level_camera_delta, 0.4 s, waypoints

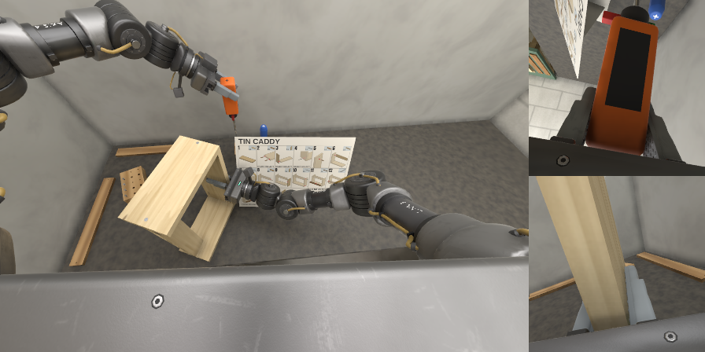R -185 581 353, -95 -6 31, 31 1 95, 18. L -93 363 527, 76 64 9, -13 0 99, 42. Base. Camera 764, 0 85 53, 100 0 0

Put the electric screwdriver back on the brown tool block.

R500501500497500501482 L521633561501485500490 B500500500
